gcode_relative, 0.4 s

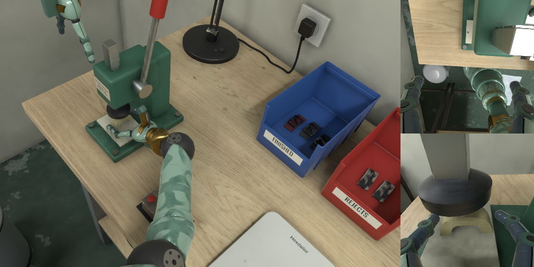R 436 169 51, -11 96 -28, 99 11 0, 56, tips 0 -34 96, 0 33 97. L 386 210 255, 0 0 -100, 0 -100 0, 83, tips 0 50 96, 0 -49 97. Camera 176 -289 664, 47 41 -78, 73 -67 9

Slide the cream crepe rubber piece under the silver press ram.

T1 G91 G1 X-0.2 Y-0.3 Z-0.2 A0.0 B0.0 C0.0 S45.7
T1 M100 (thumb) 0.0 5.0 0.0
T1 M100 (index) 0.0 -5.3 0.0
